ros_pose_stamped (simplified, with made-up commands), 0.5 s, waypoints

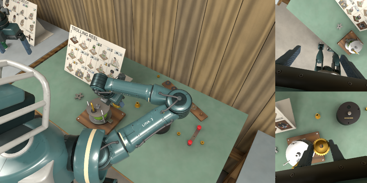R 365 -220 196, 29 -18 -94, -50 -87 1, 43. L 438 208 415, -1 0 -100, 0 -100 0, 110. Base. Camera -223 -403 990, 64 9 -77, 11 -99 -3
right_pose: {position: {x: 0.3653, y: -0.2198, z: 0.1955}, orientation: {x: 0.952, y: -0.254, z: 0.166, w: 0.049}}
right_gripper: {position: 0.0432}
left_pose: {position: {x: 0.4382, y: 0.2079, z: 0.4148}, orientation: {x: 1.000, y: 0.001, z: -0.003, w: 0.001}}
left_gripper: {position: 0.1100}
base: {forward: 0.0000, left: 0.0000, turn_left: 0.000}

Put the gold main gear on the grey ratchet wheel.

right_pose: {position: {x: 0.3727, y: -0.0932, z: 0.1988}, orientation: {x: 0.952, y: -0.255, z: 0.166, w: 0.044}}
right_gripper: {position: 0.0333}
left_pose: {position: {x: 0.4380, y: 0.2083, z: 0.4150}, orientation: {x: 1.000, y: 0.001, z: -0.003, w: 0.001}}
base: {forward: 0.0001, left: 0.0000, turn_left: 0.000}
